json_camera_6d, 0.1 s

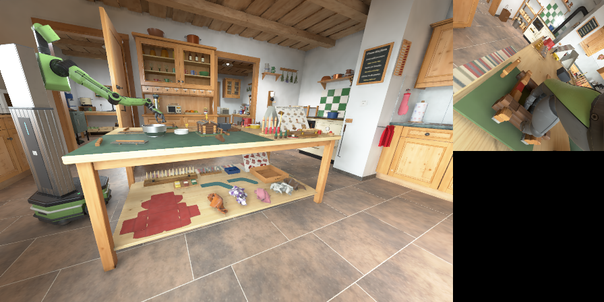R -717 -317 1629, 5 100 7, 92 -7 38, 23, tips 15 27 124, 24 65 125, 6 65 125, -10 43 56. Base. Camera 988, 2 -96 -27
{"arm": {"position": [-0.717, -0.317, 1.629], "rotation": [-0.381, -0.042, 0.924, 0.923, -0.073, 0.378], "gripper": 0.023, "thumb": [0.015, 0.027, 0.124], "index": [0.024, 0.065, 0.125], "middle": [0.006, 0.065, 0.125], "ring": [-0.010, 0.043, 0.056]}, "base": [0.000, 0.000, 0.000]}

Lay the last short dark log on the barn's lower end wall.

{"arm": {"position": [-0.717, -0.317, 1.629], "rotation": [-0.379, -0.039, 0.925, 0.924, -0.075, 0.375], "gripper": 0.032, "thumb": [0.015, 0.023, 0.124], "index": [0.024, 0.070, 0.125], "middle": [0.006, 0.071, 0.125], "ring": [-0.010, 0.042, 0.061]}, "base": [0.000, 0.000, 0.000]}
